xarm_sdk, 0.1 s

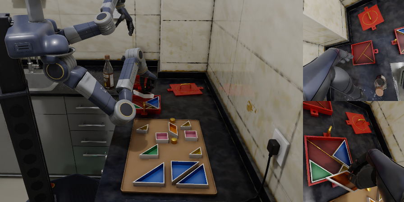R 498 -78 137, -10 -4 -99, 92 37 -11, 0, tips 15 40 123, 23 53 125, 6 53 125, -10 40 58, -21 40 53. L 515 327 382, -38 0 -93, -93 0 38, 96, tips 15 12 123, 21 -106 124, 4 -106 125, -13 -107 122, -28 -104 102. Base. Camera 25 -1188 684, 37 81 -45, 91 -41 0
right.set_servo_cartesian([498.1, -78.0, 137.3, -173.6, 0.2, 111.9])
right.set_gripper_position(0)
right.move_thumb(14.9, 39.8, 123.5)
right.move_index(23.5, 52.9, 125.1)
right.move_middle(6.4, 53.3, 124.8)
right.move_ring(-9.5, 40.2, 58.1)
right.move_little(-21.2, 39.7, 52.7)
left.set_servo_cartesian([515.2, 326.8, 381.8, 157.8, -0.1, -89.8])
left.set_gripper_position(850)
left.move_thumb(15.1, 12.0, 123.1)
left.move_index(21.1, -105.7, 124.2)
left.move_middle(4.0, -106.2, 125.3)
left.move_ring(-12.5, -106.9, 121.5)
left.move_little(-28.1, -104.4, 102.2)
base.move(0.0, 0.0, 0.0)

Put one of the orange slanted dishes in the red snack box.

right.set_servo_cartesian([497.5, -18.2, 133.0, -173.5, 0.2, 95.0])
right.set_gripper_position(1)
right.move_thumb(16.9, 53.7, 117.9)
right.move_index(22.1, 46.3, 122.0)
right.move_middle(5.6, 47.4, 121.6)
right.move_ring(-9.6, 40.7, 57.1)
right.move_little(-21.1, 40.7, 52.0)
left.set_servo_cartesian([514.5, 365.9, 381.6, 157.9, 0.0, -89.8])
